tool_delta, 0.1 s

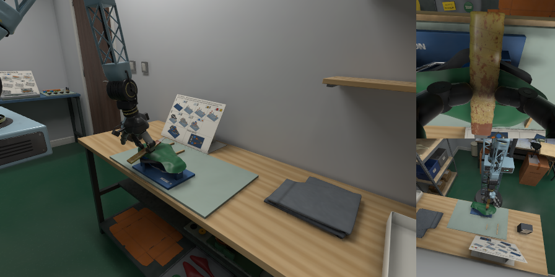R -263 394 866, 19 96 21, -76 0 65, 25, tips 0 -28 159, 30 127 155, 0 21 159, -30 120 161. Base. Camera 514, 1 36 93, 100 -4 0

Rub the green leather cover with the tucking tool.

R499500504500500500485t500508496i500499501m500489496r500504497 B500500500
